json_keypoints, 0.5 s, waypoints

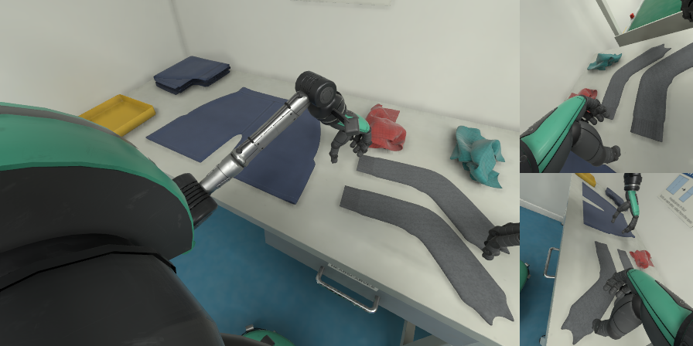R 478 -135 896, 0 0 -100, 36 93 0, 55, tips 15 12 125, 21 81 125, 4 81 125, -12 83 122, -28 84 110. L 553 212 903, 0 0 -100, -89 46 0, 55, tips 15 -12 124, 21 -82 125, 4 -82 125, -12 -82 122, -27 -84 110. Base. Head 43 43. Camera 103 57 1321, 46 50 -73, 68 -73 -7
{"right": {"points": [478.0, -135.5, 1016.2, 464.9, -170.0, 896.1, 492.0, -100.5, 896.3], "thumb": [15.0, 11.9, 124.5], "index": [21.0, 81.5, 125.4], "middle": [4.0, 81.5, 125.4], "ring": [-12.4, 82.6, 121.7], "little": [-27.6, 83.9, 109.6]}, "left": {"points": [553.6, 212.4, 1022.8, 520.4, 229.5, 902.9, 586.4, 194.9, 902.8], "thumb": [15.1, -12.1, 124.5], "index": [21.0, -81.7, 125.4], "middle": [4.0, -81.7, 125.3], "ring": [-12.4, -82.5, 121.6], "little": [-27.0, -84.5, 109.5]}, "base": [0.0, 0.0, 0.000], "head": [0.751, 0.752]}

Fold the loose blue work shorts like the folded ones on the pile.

{"right": {"points": [439.5, -128.2, 1022.7, 443.5, -164.7, 902.6, 435.0, -90.8, 902.9], "thumb": [15.1, 11.6, 124.5], "index": [21.0, 81.7, 124.6], "middle": [4.1, 81.6, 125.4], "ring": [-12.5, 82.1, 121.7], "little": [-27.2, 84.9, 109.1]}, "left": {"points": [630.5, 184.8, 1028.0, 601.7, 208.7, 908.0, 660.1, 161.8, 908.1], "thumb": [15.2, -11.8, 124.5], "index": [21.0, -81.8, 124.6], "middle": [4.1, -81.6, 125.4], "ring": [-12.5, -82.3, 121.6], "little": [-27.1, -84.5, 109.5]}}
